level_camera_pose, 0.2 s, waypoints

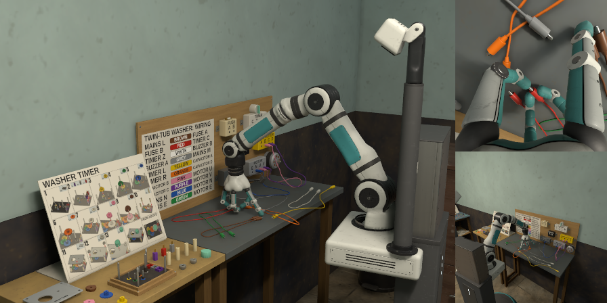R 45 712 2093, 8 99 6, -82 10 -56, 17, tips 0 -15 130, 99 -32 141, 12 13 131, -12 13 131, -98 -32 141. Base. Camera 721, 0 22 97, 100 0 0
R511678773508599506418510444017t500500500i500500500m500500500r500500500l500500500 B500500500

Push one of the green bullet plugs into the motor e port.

R511673773509599506418511444013i501500499m497499499r503500499l501501500 B500501500
